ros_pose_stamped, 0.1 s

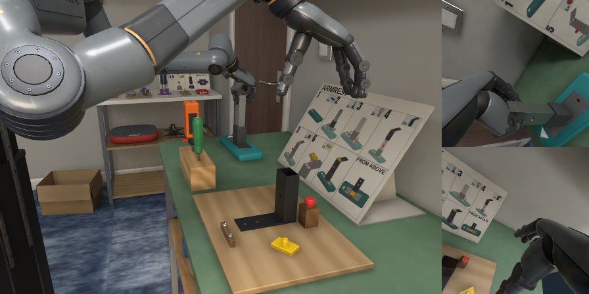R 589 -147 322, 0 0 -100, 100 0 0, 96, tips 17 -13 122, 29 106 124, 6 107 125, -18 107 121. L 526 468 190, -12 41 -91, -97 -25 2, 17, tips 17 -30 123, 25 -64 125, 6 -63 125, -13 -42 57. Camera 405 -678 400, 4 95 -32, 100 -4 -1
right_pose: {position: {x: 0.5885, y: -0.1471, z: 0.3225}, orientation: {x: -0.707, y: -0.707, z: 0.001, w: 0.000}}
right_gripper: {position: 0.0960}
right_thumb: {thumb_x: 0.0168, thumb_y: -0.0127, thumb_z: 0.1219}
right_index: {index_x: 0.0291, index_y: 0.1059, index_z: 0.1235}
right_middle: {middle_x: 0.0056, middle_y: 0.1070, middle_z: 0.1246}
right_ring: {ring_x: -0.0180, ring_y: 0.1068, ring_z: 0.1211}
left_pose: {position: {x: 0.5258, y: 0.4683, z: 0.1900}, orientation: {x: -0.769, y: 0.601, z: 0.177, w: 0.125}}
left_gripper: {position: 0.0174}
left_thumb: {thumb_x: 0.0169, thumb_y: -0.0295, thumb_z: 0.1231}
left_index: {index_x: 0.0250, index_y: -0.0635, index_z: 0.1247}
left_middle: {middle_x: 0.0056, middle_y: -0.0634, middle_z: 0.1245}
left_ring: {ring_x: -0.0135, ring_y: -0.0421, ring_z: 0.0569}

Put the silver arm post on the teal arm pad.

right_pose: {position: {x: 0.5882, y: -0.1468, z: 0.3229}, orientation: {x: -0.707, y: -0.707, z: 0.000, w: 0.000}}
left_pose: {position: {x: 0.5251, y: 0.4684, z: 0.1918}, orientation: {x: -0.767, y: 0.604, z: 0.173, w: 0.129}}
left_gripper: {position: 0.0025}
left_thumb: {thumb_x: 0.0221, thumb_y: -0.0660, thumb_z: 0.1061}
left_index: {index_x: 0.0230, index_y: -0.0428, index_z: 0.1167}
left_middle: {middle_x: 0.0056, middle_y: -0.0446, middle_z: 0.1155}
left_ring: {ring_x: -0.0132, ring_y: -0.0413, ring_z: 0.0573}
